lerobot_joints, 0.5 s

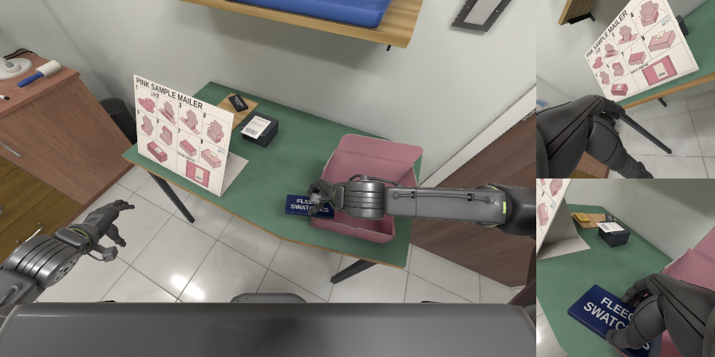R joints 65 59 -97 136 28 -65 103, 387 -119 919, -9 32 -94, 99 -9 -13, 46, tips 14 11 105, 17 68 105, 3 72 105, -10 72 102, -23 69 92. L joints -59 50 30 136 25 -41 37, 328 382 906, 17 2 -99, -98 -8 -17, 81, tips 13 11 103, 18 -89 104, 3 -90 105, -10 -90 102, -23 -86 87. Torso joints 780. Base. Head 0 56. Camera 122 1 1438, 56 0 -83, 0 -100 0
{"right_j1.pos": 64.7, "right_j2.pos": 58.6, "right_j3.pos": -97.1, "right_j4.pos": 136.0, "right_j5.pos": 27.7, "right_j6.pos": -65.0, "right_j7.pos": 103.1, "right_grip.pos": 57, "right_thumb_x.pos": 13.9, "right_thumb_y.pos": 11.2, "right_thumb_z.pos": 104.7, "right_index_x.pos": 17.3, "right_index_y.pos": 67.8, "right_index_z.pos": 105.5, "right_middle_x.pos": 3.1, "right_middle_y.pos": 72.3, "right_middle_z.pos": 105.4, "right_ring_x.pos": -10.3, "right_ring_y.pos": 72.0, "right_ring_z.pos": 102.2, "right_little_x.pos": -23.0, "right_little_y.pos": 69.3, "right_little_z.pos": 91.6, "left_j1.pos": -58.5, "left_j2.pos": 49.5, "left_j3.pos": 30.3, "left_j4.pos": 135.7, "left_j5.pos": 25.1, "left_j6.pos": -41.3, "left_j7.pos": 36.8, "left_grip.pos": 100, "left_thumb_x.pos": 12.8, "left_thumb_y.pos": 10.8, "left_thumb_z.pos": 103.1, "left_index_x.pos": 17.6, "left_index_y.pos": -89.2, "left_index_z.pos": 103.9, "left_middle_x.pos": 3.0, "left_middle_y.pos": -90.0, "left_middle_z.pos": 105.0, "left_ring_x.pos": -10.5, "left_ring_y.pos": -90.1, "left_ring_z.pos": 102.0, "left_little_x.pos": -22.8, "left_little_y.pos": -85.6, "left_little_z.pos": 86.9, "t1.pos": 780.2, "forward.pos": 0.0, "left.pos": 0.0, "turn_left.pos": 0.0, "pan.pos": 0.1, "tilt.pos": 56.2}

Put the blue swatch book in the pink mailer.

{"right_j1.pos": 65.9, "right_j2.pos": 80.5, "right_j3.pos": -100.5, "right_j4.pos": 125.7, "right_j5.pos": 43.9, "right_j6.pos": -29.9, "right_j7.pos": 68.8, "right_grip.pos": 39, "right_thumb_x.pos": 13.3, "right_thumb_y.pos": 25.1, "right_thumb_z.pos": 102.7, "right_index_x.pos": 17.1, "right_index_y.pos": 64.1, "right_index_z.pos": 105.3, "right_middle_x.pos": 3.7, "right_middle_y.pos": 65.6, "right_middle_z.pos": 104.4, "right_ring_x.pos": -10.2, "right_ring_y.pos": 70.5, "right_ring_z.pos": 102.2, "right_little_x.pos": -22.9, "right_little_y.pos": 68.9, "right_little_z.pos": 91.9, "left_j1.pos": -58.4, "left_j2.pos": 49.6, "left_j3.pos": 30.2, "left_j4.pos": 135.7, "left_j5.pos": 25.0, "left_j6.pos": -41.4, "left_j7.pos": 36.9, "left_grip.pos": 100, "left_thumb_x.pos": 12.9, "left_thumb_y.pos": 11.0, "left_thumb_z.pos": 103.0, "left_index_x.pos": 17.5, "left_index_y.pos": -88.8, "left_index_z.pos": 104.4, "left_middle_x.pos": 3.0, "left_middle_y.pos": -90.1, "left_middle_z.pos": 105.0, "left_ring_x.pos": -10.5, "left_ring_y.pos": -90.2, "left_ring_z.pos": 102.0, "left_little_x.pos": -23.4, "left_little_y.pos": -87.8, "left_little_z.pos": 85.7, "t1.pos": 780.2, "forward.pos": 0.1, "left.pos": 0.0, "turn_left.pos": 0.0, "pan.pos": 0.0, "tilt.pos": 56.2}
